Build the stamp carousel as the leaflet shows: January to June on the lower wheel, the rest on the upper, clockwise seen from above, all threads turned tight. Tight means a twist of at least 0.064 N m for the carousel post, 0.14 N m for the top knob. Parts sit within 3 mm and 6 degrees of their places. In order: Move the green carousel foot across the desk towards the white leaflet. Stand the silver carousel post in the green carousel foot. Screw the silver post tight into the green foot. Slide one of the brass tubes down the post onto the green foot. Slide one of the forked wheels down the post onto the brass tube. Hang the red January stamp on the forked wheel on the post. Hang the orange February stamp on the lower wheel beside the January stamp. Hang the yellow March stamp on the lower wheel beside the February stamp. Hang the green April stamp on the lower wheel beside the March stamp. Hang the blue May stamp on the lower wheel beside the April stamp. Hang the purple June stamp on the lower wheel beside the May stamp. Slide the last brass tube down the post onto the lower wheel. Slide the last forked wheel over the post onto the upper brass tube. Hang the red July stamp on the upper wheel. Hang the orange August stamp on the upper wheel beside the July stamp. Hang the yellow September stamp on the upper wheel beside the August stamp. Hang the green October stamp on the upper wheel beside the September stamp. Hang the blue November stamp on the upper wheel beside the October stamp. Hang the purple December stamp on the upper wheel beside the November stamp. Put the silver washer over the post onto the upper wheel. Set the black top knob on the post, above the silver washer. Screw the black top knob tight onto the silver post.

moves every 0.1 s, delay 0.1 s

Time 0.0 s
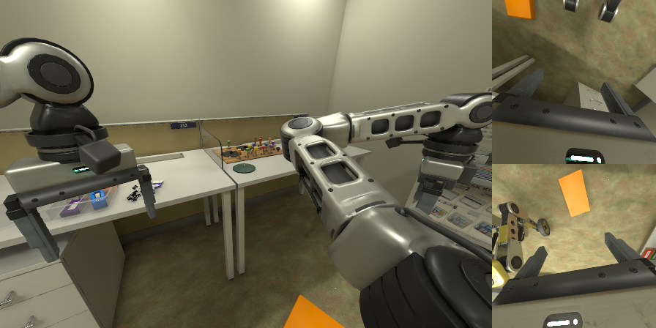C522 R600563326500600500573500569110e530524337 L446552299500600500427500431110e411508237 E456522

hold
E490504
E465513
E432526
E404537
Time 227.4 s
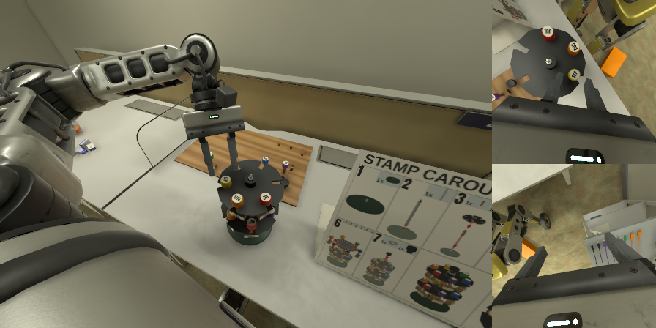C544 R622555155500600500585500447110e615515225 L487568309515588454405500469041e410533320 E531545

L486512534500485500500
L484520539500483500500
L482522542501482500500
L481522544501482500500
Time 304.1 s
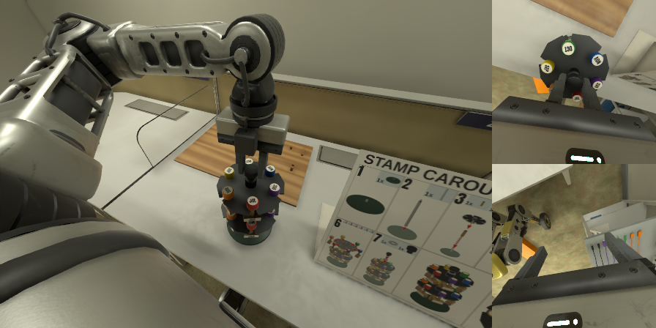C545 R622555155500600500585500447110e615515225 L502567306500600500595500468031e434519329 E531545

L500500500500544500500
L500500500500550500500e501504501
L500500500501551500500
L500500500501551500500
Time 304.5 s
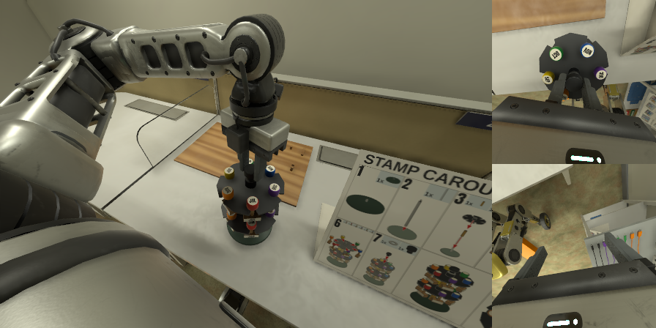C545 R622555155500600500585500447110e615515225 L502567306500600500564500423031e435520330 E531545

L500500500500551500500
L500500500500551500500e502502500
L500500500501551500500
L500500501501551500500
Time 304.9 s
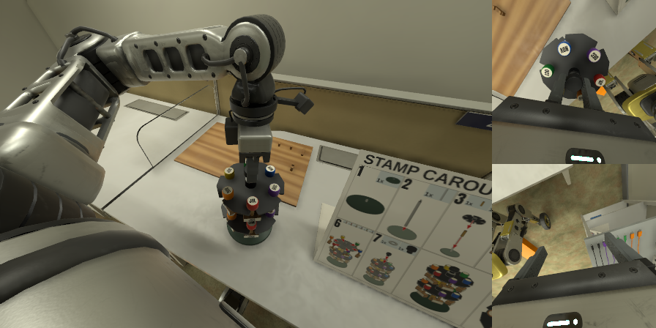C545 R622554155500600500585500447110e615515225 L502567306500600500493500400031e435522330 E531545

L500500501500551500500
L500500501501551500500
L500500501501551500500
L500500501500551500500e502502500
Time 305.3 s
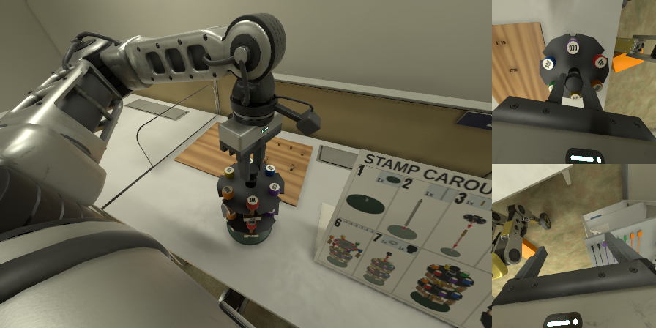C544 R622554155500600500585500447110e615515225 L502567306500600500426500433031e436525331 E531545

L500500501500551499500
L501500501500551499500
L501500501501551500500
L501500501501551499500
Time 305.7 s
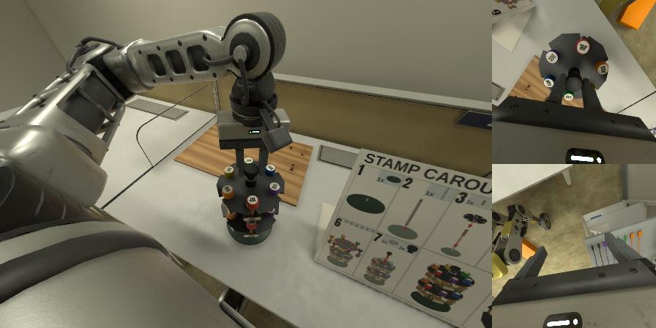C544 R622554155500600500585500447110e615515225 L502566306500600499400500502031e436526331 E531545

L501500501500551499500e501503500
L501500501500551499500
L501500501500551499500
L501500501500551499500
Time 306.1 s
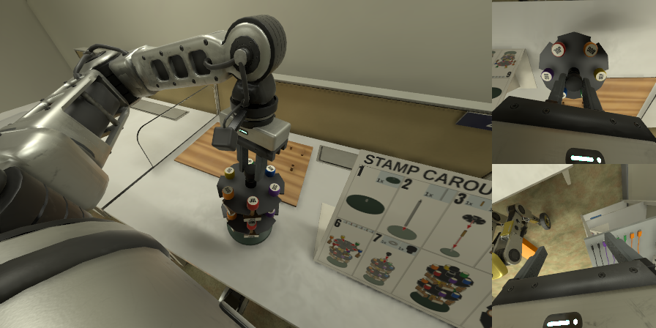C544 R622555155500600500585500447110e615515225 L502567306500600500429500571031e437529331 E531545

L501500501500543500500
L501500500500524500500
hold
hold
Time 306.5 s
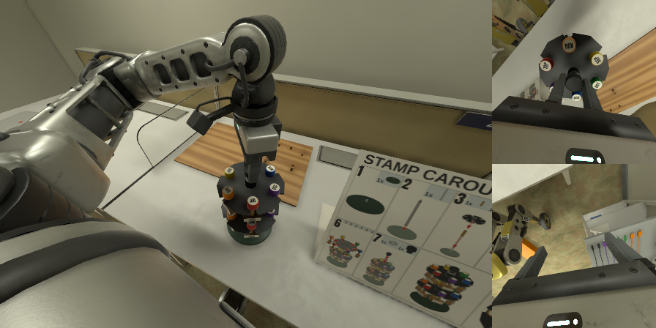C544 R622555155500600500585500447110e615515225 L502567306500600500480500598031e438531332 E531545

L501500500500500499510
Le498495499
L500500500500498500500
L500500500500481500500
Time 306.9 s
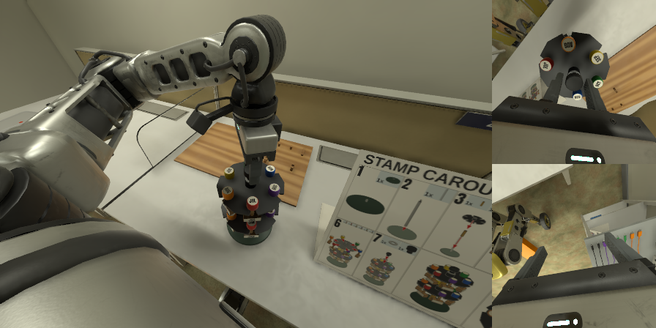C545 R622555155500600500585500447110e615515225 L503567306500600500481500598041e437530331 E531545

L500500500500460500500
L500500500500448500500
L500500500500446500500
L500500500499446500500
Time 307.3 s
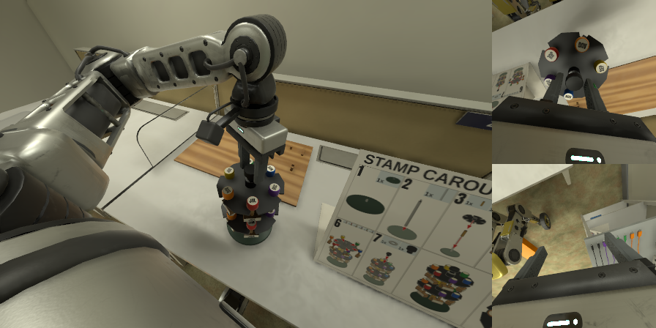C545 R622554155500600500585500447110e615515225 L503567306500600501437500578041e437529331 E531545

L500500500499445500500e497493499
L500500500500445500500
L500500500501446500500
L500500500500446500500
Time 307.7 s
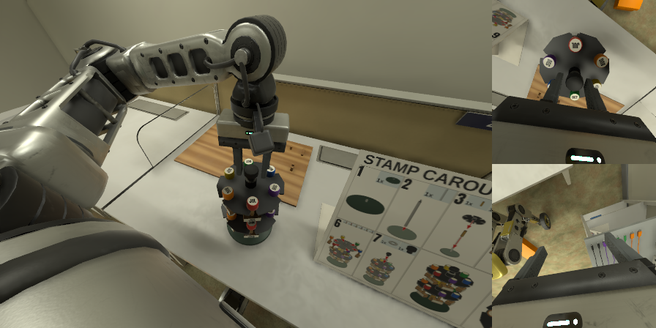C544 R622555155500600500585500447110e615515225 L503567306500600500400500507041e437527331 E531545

L500500500500445499500
L500500500500445500500e497493499
L500500500500446500500
L500500500500446500500
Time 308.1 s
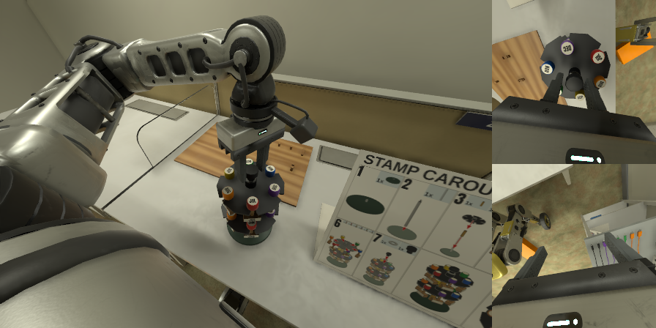C545 R622555155500600500585500447110e615515225 L503567306500600500426500432041e436525331 E531545

L500500500500445500500
L500500500500445500500e497493499
L500500500500446500500
L500499500500446500500
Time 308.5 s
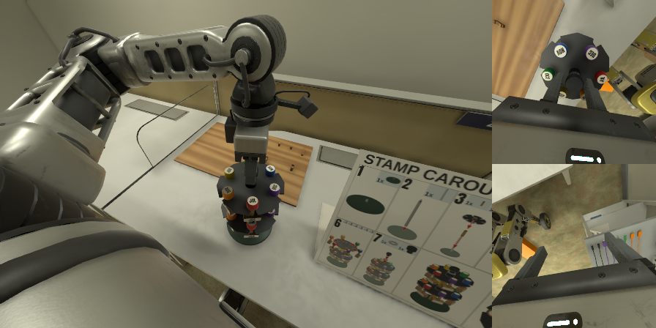C545 R622554155500600500585500447110e615515225 L503567306500600500499500400041e435522330 E531545

L500500500500447500500
L500500500500464500500
L500500500500485500500
hold
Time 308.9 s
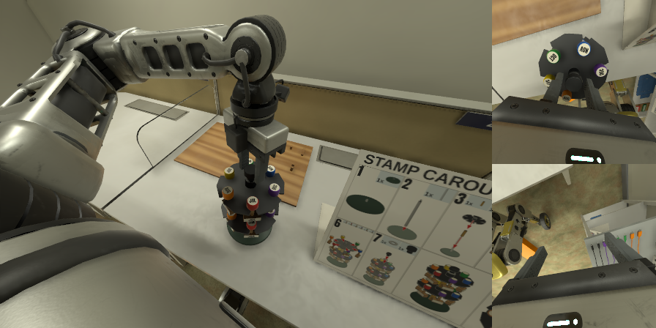C545 R622555155500600500585500447110e615515225 L502567306500600500564500423041e435521330 E531545

hold
L500500500500500500492
hold
L500500500500500500492
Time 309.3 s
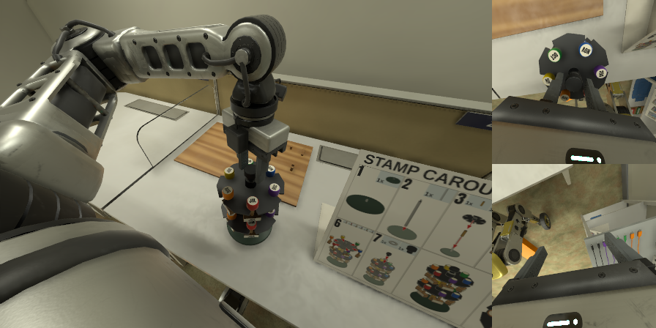C545 R622555155500600500585500447110e615515225 L503567306500600500566500425033e435521330 E531545

hold
L500500500500502500500
L500500500500518500500
L500500500500538500492e500500500
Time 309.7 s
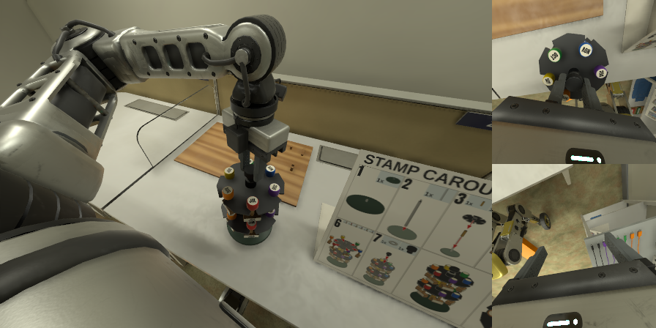C545 R622555155500600500585500447110e615515225 L502567306500600500565500424031e435521330 E531545

L500500500500549500500
L500500500500551500500
L500501500500552500500
L500501500500552500500
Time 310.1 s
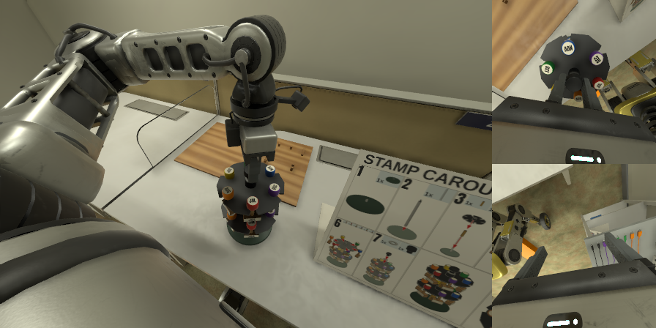C544 R622555155500600500585500447110e615515225 L502567306500600500506500400030e435522330 E531545

L500501500500552500500
L500501501500552500500e501502500
L500501501500552500500
L500501501500551499500
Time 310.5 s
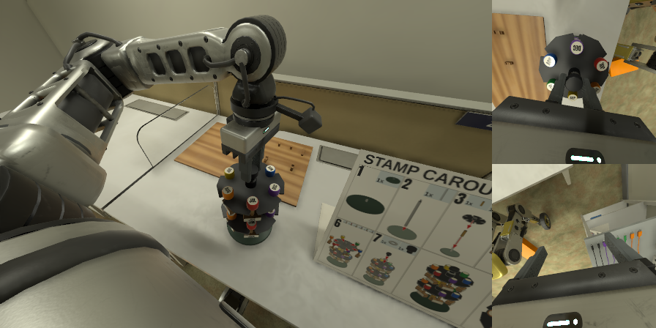C544 R622554155500600500585500447110e615515225 L503567306500600500434500425030e436524331 E531545

L500501501500551499500
L500501501500552500500
L501501501501552500500
L501501501501551499500e501502500
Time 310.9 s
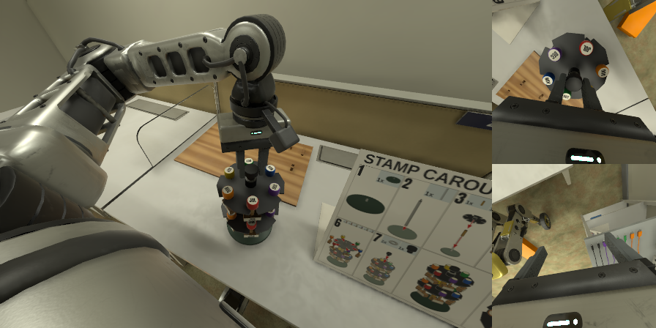C544 R622554155500600500585500447110e615515225 L502567306500600500400500491030e436527331 E531545

L501502501500551499500
L501502501500552500500
L501502501500552500500
L501502501500552499500
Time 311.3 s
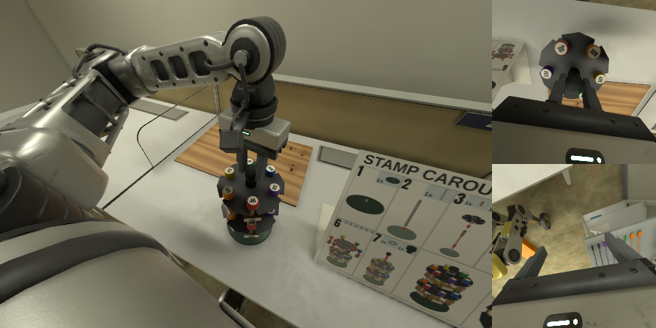C544 R622555155500600500585500447110e615515225 L502567306500600500422500563030e437529332 E531545

L501502500500553499500e500505500
L500502499500553500500
L499502500500537501500
L500502500500517500500
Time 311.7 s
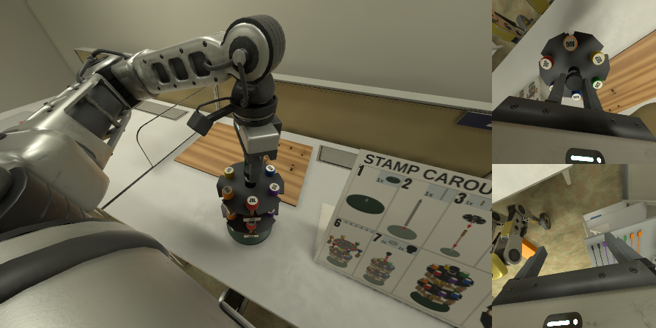C544 R622554155500600500585500447110e615515225 L503567306501600500485500599031e437531332 E531545

hold
L499502500500502500516
hold
hold
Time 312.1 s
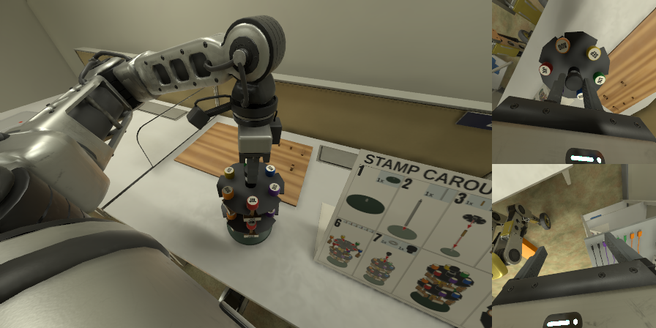C544 R622554155500600500585500447110e615515225 L503567306501600500499500600047e437531332 E531545

hold
hold
hold
L500495500501500500508
L500488500501500500532
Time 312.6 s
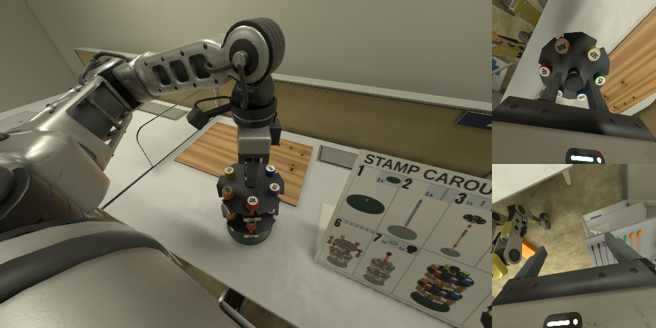C545 R622554155500600500585500447110e615515225 L502568306500600500500500600046e437532331 E531545

L500478500e503482499
L500470500500500501523e501474499
L500466500e503474498
L500467500500500500508e504480498
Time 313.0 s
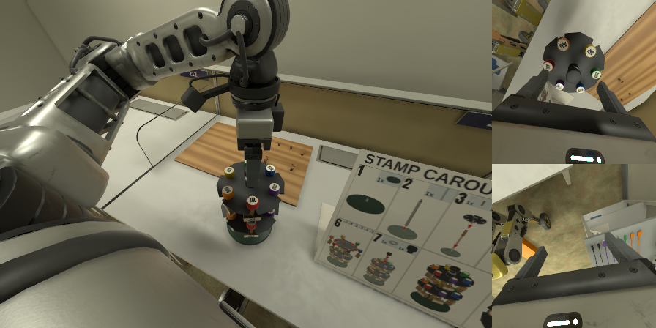C545 R622554155500600500585500447110e615515225 L502559306500600501500499600102e438525331 E531545

L500476500e503486498
L500485500e502489498
L500493500e500492498
hold
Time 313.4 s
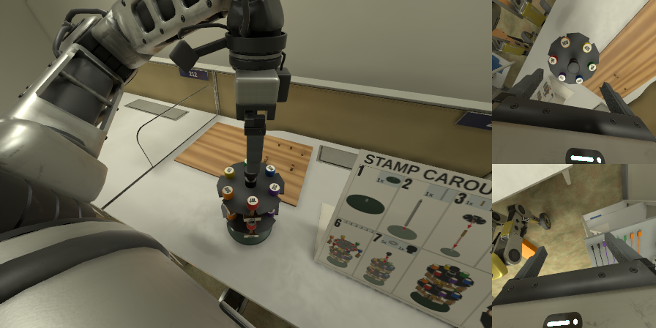C545 R622554155500600500585500447110e615515225 L502548306500600501500499600110e439518330 E531545

hold
hold
hold
L500500500500501500500
hold
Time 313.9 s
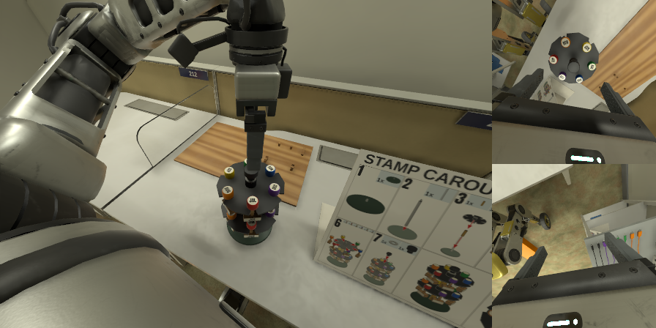C545 R622554155500600500585500447110e615515225 L502547306500600501500499600110e439517330 E531545

hold
hold
hold
hold
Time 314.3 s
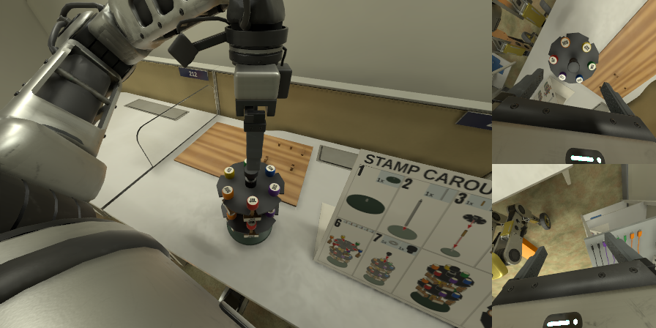C545 R622554155500600500585500447110e615515225 L502547306500600501501499600110e439517330 E531545

hold
hold
hold
hold
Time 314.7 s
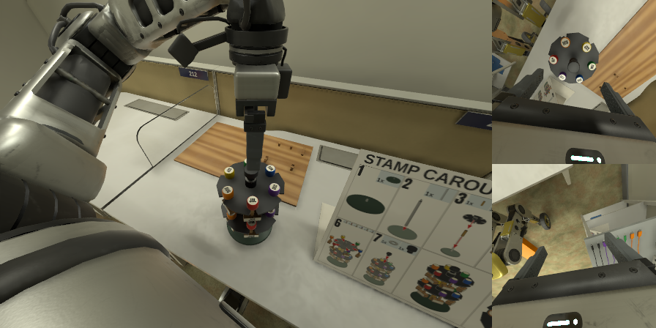C545 R622554155500600500585500447110e615515225 L502547306500600501501499600110e439517330 E531545

done
